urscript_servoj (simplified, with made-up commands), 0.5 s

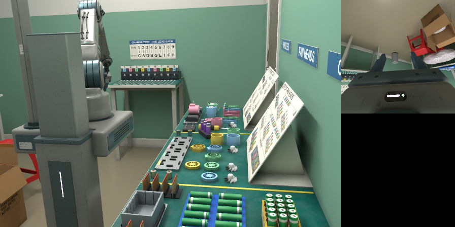R joints -20 44 -5 93 65 21 95, 684 253 966, 41 42 -81, -71 70 0, 70. Torso joints 583. Base. Camera -1081 -558 1285, 95 21 -24, 20 -98 -4
servoj([-0.3512, 0.7707, -0.0850, 1.6318, 1.1327, 0.3729, 1.6544])
rq_move(92)
set_torso([0.583])
set_base([0.000, 0.000, 0.0000])

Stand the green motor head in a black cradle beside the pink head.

servoj([-0.3529, 0.7724, -0.0877, 1.6311, 1.1341, 0.3694, 1.6607])
set_base([0.043, 0.000, 0.0039])
